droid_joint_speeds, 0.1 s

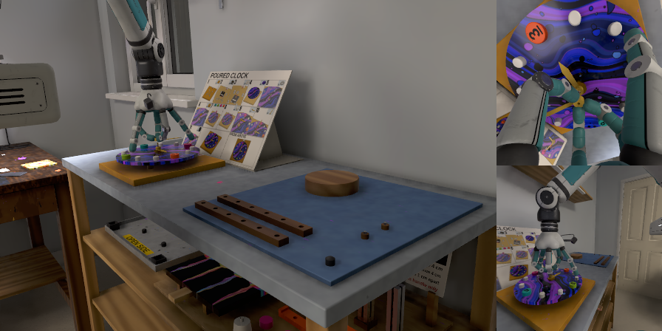R joints -40 52 84 0 44 -54, 533 393 83, 0 0 -100, -6 100 0, 11, tips 0 -13 132, 91 -30 145, 8 11 132, -9 11 132, -96 -31 142. Torso joints 803. Base. Camera 19 -708 295, 59 77 -24, 79 -61 -4

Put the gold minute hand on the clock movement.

[-0.01, 0.05, -0.02, 0.00, -0.02, -0.14, 1.00, 0.000, 0.000, 0.000, 0.000, 0.000, 0.000, 0.014, -0.010, 0.000, 0.000, 0.000, 0.000, 0.000, 0.000, 0.000, 0.000, 0.000, 0.000, 0.00]
